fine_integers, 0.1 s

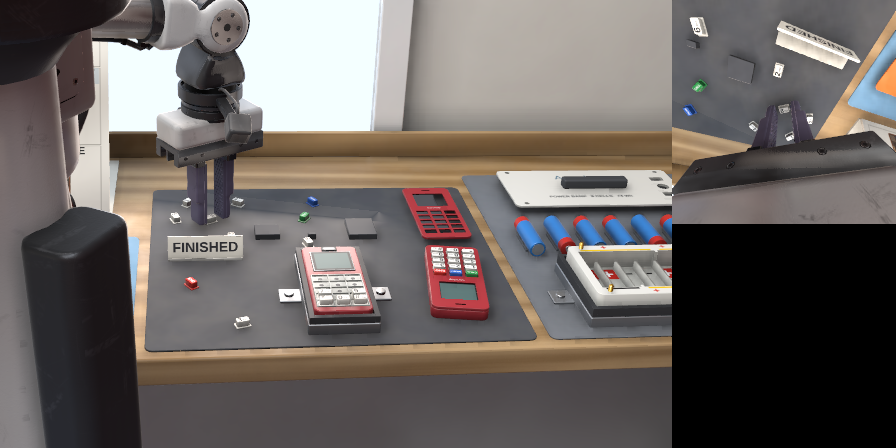R 766 155 17, 0 0 -100, -90 44 0, 20. Base. Camera -142 -391 554, 82 35 -46, 42 -91 5
76601,15456,1686,16597,-26633,-9,2003,0,0,0

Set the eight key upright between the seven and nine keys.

76584,15439,1601,16636,-26620,-18,1003,-3,0,0
